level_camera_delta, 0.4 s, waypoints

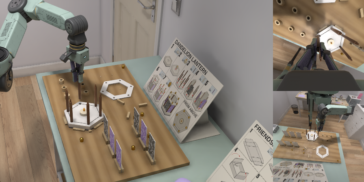R -201 878 1311, 0 100 1, 75 0 -66, 9. Base. Camera 1054, 3 58 81, 100 -5 0

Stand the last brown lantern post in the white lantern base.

R502514490499500500498
